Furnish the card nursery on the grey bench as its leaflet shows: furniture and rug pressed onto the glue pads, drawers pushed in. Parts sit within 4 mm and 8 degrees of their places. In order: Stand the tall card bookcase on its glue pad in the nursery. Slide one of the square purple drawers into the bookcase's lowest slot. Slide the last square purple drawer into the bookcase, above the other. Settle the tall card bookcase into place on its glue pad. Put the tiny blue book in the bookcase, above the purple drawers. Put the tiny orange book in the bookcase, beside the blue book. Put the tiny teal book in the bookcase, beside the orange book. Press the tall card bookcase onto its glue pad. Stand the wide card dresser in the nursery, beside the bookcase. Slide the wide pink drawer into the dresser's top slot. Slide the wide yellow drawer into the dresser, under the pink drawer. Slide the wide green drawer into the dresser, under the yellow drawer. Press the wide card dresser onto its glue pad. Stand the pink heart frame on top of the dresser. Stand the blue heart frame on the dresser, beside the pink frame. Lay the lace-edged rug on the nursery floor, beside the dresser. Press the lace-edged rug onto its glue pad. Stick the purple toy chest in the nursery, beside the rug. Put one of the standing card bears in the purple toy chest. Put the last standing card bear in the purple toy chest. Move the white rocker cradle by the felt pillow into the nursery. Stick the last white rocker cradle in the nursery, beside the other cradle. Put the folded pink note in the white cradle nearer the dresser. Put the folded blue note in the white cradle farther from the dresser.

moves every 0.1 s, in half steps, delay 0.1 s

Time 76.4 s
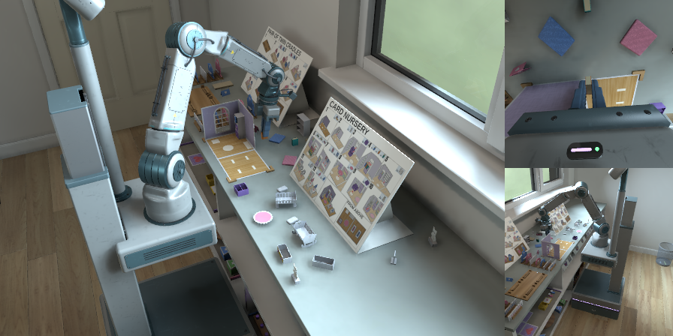C536 R502732625487599495535500406009e447624587

R447492445500496500500
R435502437e462468441
R433526440500498500500e470478456
R437546456e484490479
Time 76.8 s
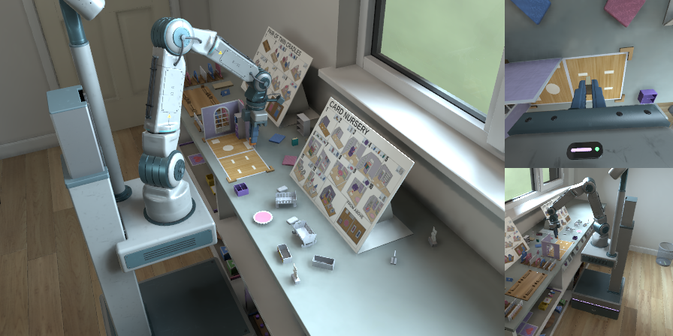C536 R489732613488599496537501407009e440618576

R452550470
R469538482
R486522493
hold
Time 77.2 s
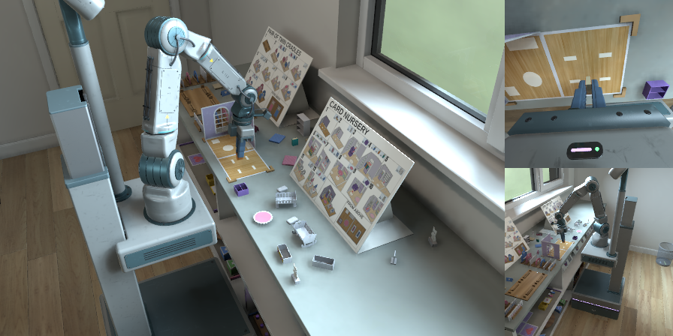C536 R480742607488599495537500407009e439618576

R500500500
hold
R500502500
R501512498
R502522496500498500500
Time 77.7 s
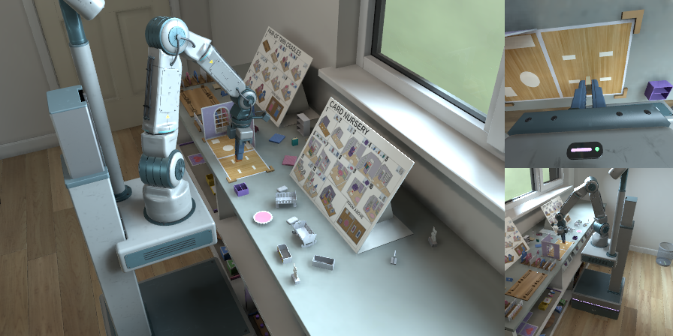C536 R480743607488599495537500407009e440619577

R501522498
R501516498
hold
R500502500
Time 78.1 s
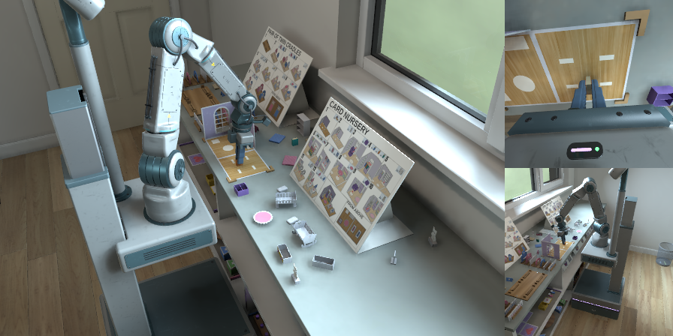C536 R481747607488599495538500407009e441620579

hold
hold
R500500500500500500513
hold
hold
